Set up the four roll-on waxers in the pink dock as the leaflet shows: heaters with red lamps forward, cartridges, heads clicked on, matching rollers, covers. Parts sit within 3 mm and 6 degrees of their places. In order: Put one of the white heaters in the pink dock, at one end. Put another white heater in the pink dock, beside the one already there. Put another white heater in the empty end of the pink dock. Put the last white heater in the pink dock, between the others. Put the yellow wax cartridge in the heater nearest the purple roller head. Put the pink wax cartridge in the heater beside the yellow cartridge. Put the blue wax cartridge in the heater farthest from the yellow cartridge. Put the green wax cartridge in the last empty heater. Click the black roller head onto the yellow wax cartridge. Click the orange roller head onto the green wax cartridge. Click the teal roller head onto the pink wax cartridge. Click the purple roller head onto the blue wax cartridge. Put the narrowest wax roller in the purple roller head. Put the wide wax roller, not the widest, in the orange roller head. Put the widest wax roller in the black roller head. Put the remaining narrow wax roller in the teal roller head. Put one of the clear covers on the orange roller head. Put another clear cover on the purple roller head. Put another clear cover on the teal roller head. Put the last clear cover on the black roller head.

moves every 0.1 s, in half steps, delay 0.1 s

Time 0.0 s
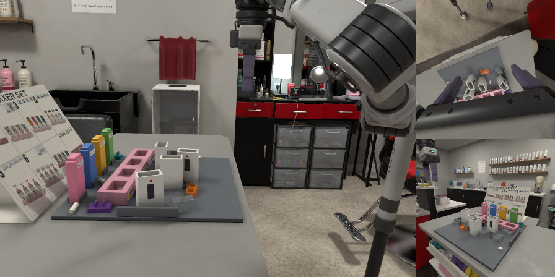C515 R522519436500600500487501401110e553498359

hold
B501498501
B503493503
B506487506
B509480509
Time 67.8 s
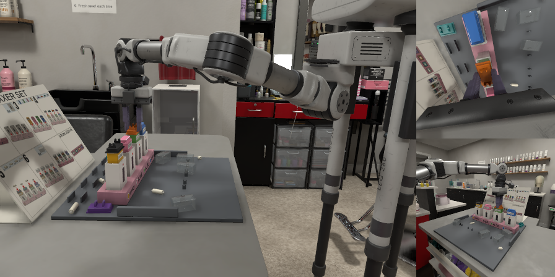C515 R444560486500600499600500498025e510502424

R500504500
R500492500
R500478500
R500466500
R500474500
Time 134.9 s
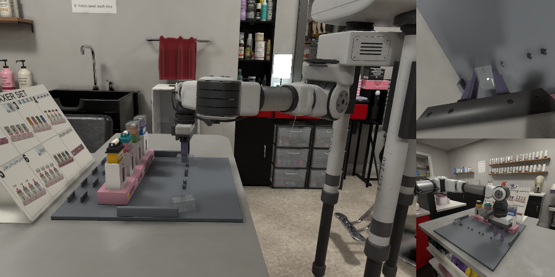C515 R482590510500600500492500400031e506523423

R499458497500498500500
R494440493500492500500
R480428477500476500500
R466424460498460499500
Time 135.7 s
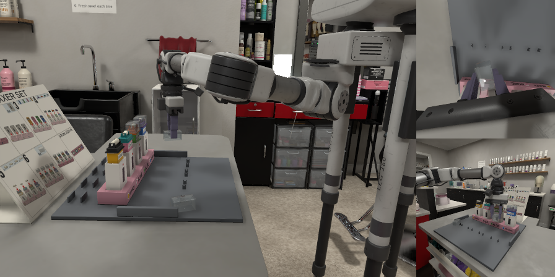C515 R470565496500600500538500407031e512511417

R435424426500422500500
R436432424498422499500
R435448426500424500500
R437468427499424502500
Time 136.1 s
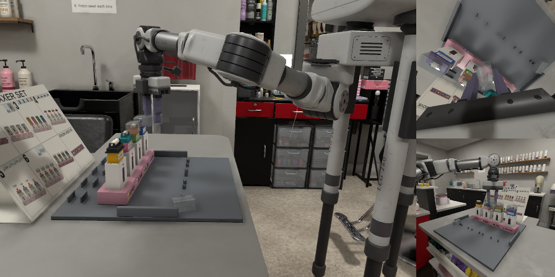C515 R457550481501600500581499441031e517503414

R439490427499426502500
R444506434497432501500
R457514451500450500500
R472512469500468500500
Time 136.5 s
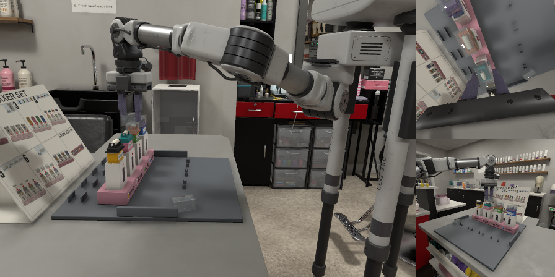C515 R446548466501600500599499488031e519500414

R487508485499484502500
hold
hold
hold
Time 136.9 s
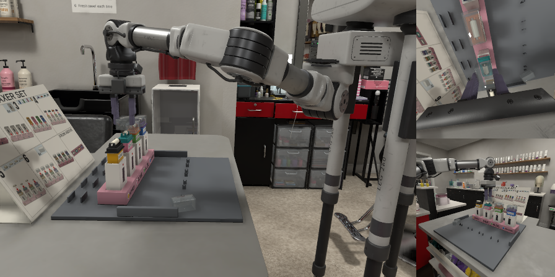C515 R443549463500600500600500499031e519500414

R500510500
R500520500
R500528500
R500528500
R500524500
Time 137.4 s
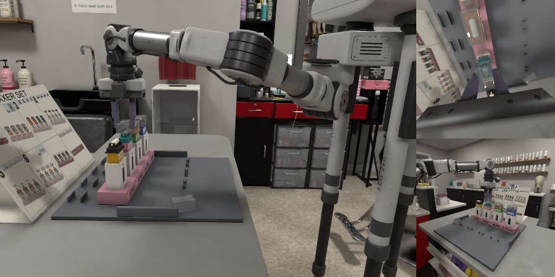C515 R443553463500600500600500498031e518502413

R500518500
R500516500
R500514500500500500514
R500508500500500500510
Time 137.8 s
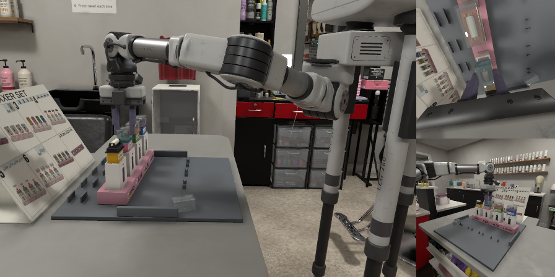C515 R443557463500600500600500498031e518504413

hold
R500502500
hold
hold
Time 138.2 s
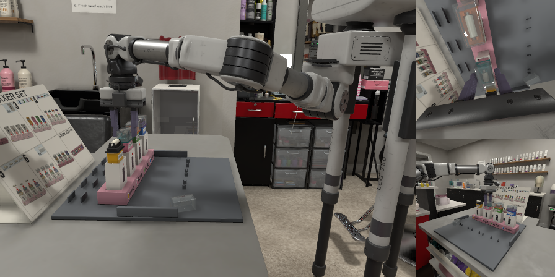C515 R443558463500600499600500498041e518504412

hold
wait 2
R500480500
R501458498
R509446491500498500500
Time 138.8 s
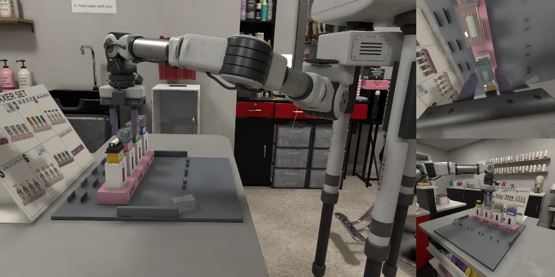C515 R443556463500600500600500498041e518504413

R522452481500494500532
R541470464500490500500
R559490448500486500500
R571510438500482500500
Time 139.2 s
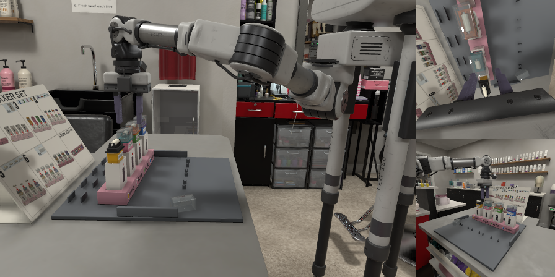C515 R449547458500600500600500503041e523499410

R574528435500480500500
R575552433501480498500
R575574433501480498500
R575590433501480498500
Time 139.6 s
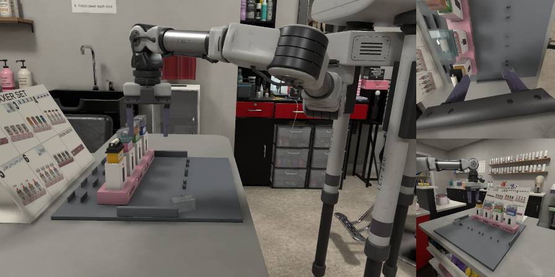C515 R465555445500600500599500517073e539500398

R575594433499480497500
R573590437499480497500
R567584441500482500500
R552564456500486500500
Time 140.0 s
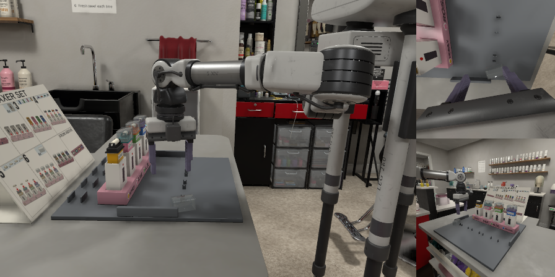C515 R480574432501600500595499531073e557508388

R533540471500492500500
R515518487
hold
R500500500
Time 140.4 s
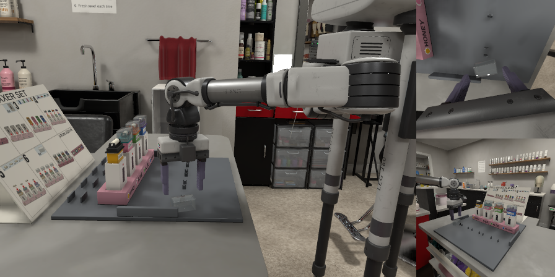C515 R486581427500600500593500535073e566512385

hold
R500504500
R500524500
R500544500
R502546501
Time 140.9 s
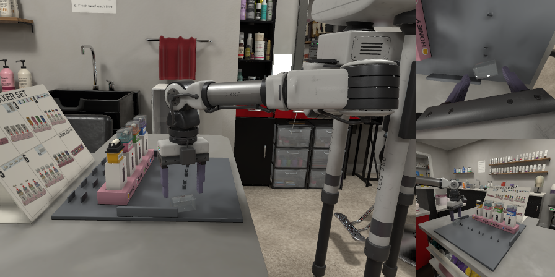C515 R487584427500600500594500535073e566513385

R500534500500500500470
R500518500
R500508500
hold
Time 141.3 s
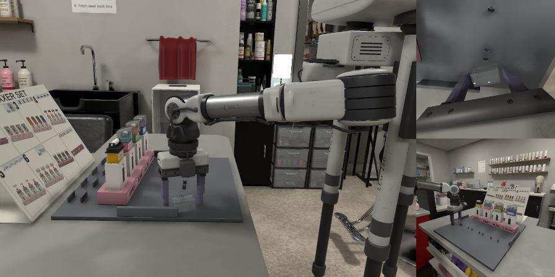C515 R487590427500600500594500535073e565516385

hold
hold
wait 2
R497488501500498500500
R492472503500492500500
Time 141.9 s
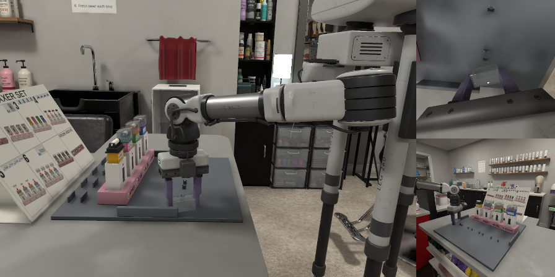C515 R487590427500600500594500535055e565516384

R474446508500480500500
R454424514500464500500
R433410522500450500500
R421406527500438500500
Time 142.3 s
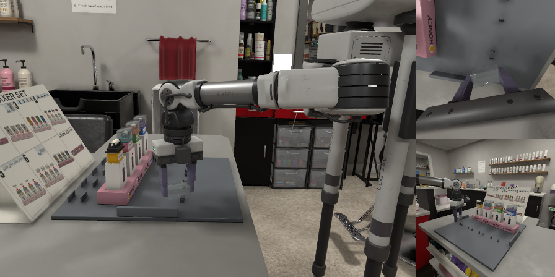C515 R482580428500600500588500548055e561511386

R416404529500434500500
R413404530500432500500
R413406530500432500500e425460551
R414416528499434502500e424482549
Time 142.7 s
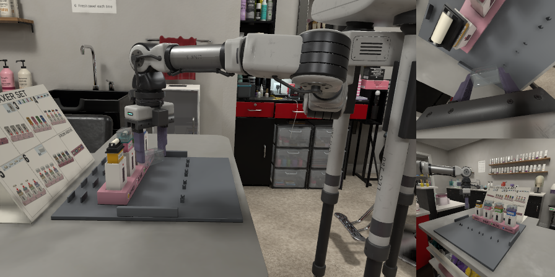C515 R465561434501600500557499582055e546500394

R419442526499436502500e427494548
R425472524500440500500
R442496520500456500500
R464508512499472502500
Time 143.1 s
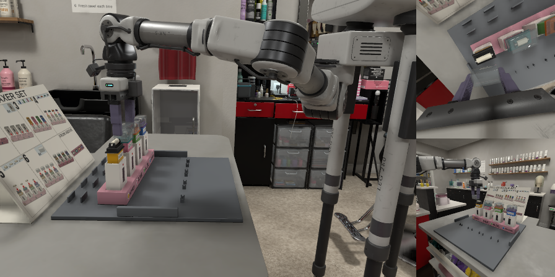C515 R448548439501600500515499599055e531498404

R482510505499486502500
hold
hold
hold
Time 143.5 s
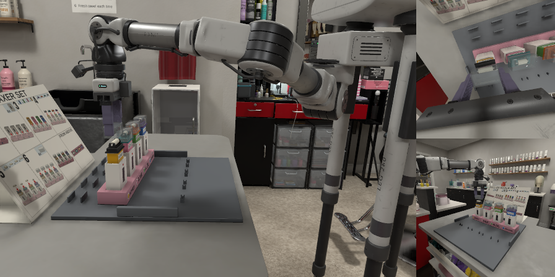C515 R443549440501600500501500600055e527498407

R503510499
R502520501
R502528501
R500528500
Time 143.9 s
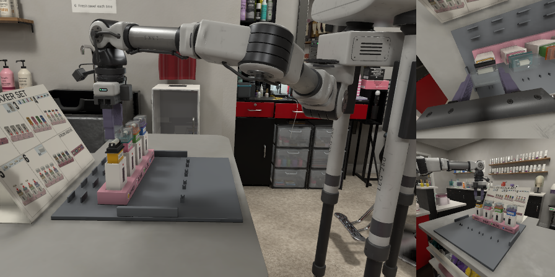C515 R443552441501600500502500600055e527499407

R500524500
R500520500
R500516500
R500514500500500500514
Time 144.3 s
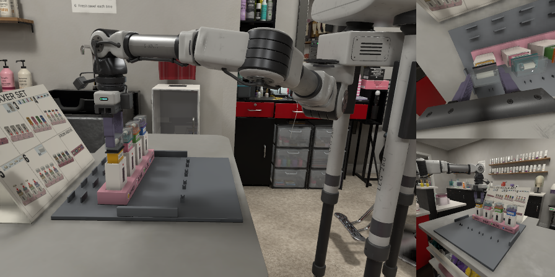C515 R443557441501600500502500600055e527501406

R500508500500500500510
hold
R500502500
hold
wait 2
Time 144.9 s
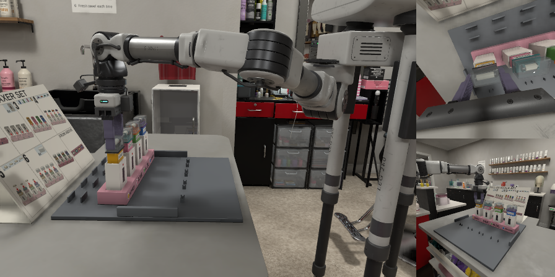C515 R443558440501600500502500600055e527501406

hold
hold
hold
R500490500
R502478501
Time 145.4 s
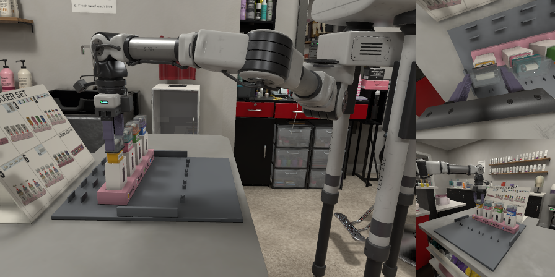C515 R443558440501600500502500600065e527502406

R514456502
R534438503500500500525
R564426505
R589424508e563470470
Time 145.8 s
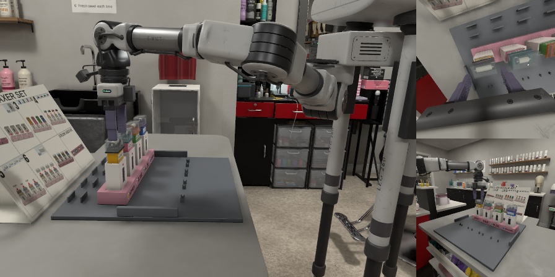C515 R446550441501600500502500600065e529497405

R609424509e573482461
R615430509e579482464
R617448508
R618466511
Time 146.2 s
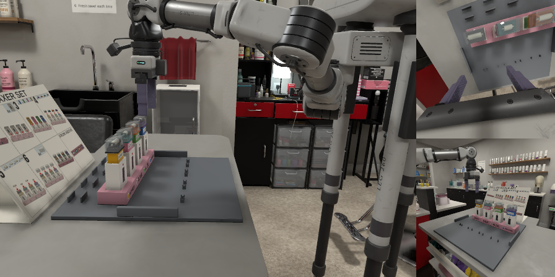C515 R466535443500600500502500600090e544492399

R615484509
R604494509
R579500506
R551502504
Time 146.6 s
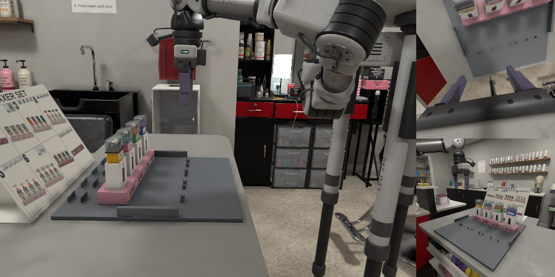C515 R489530446499600500502500600090e561489394

R525502503499500497500
hold
hold
hold
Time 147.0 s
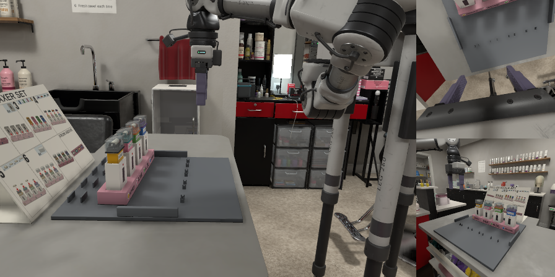C515 R496530446500600500502500600090e566489393

hold
hold
hold
hold
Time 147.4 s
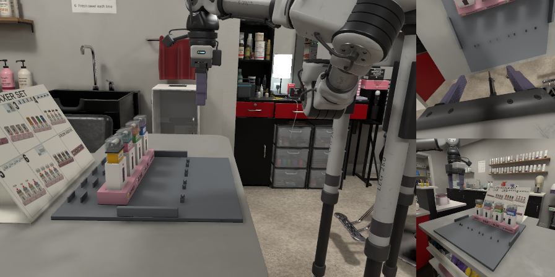C515 R496530446501600500502500600090e566489393

hold
hold
hold
hold
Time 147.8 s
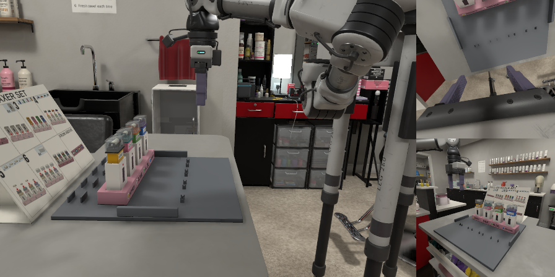C515 R496530446501600500502500600090e566489393

done
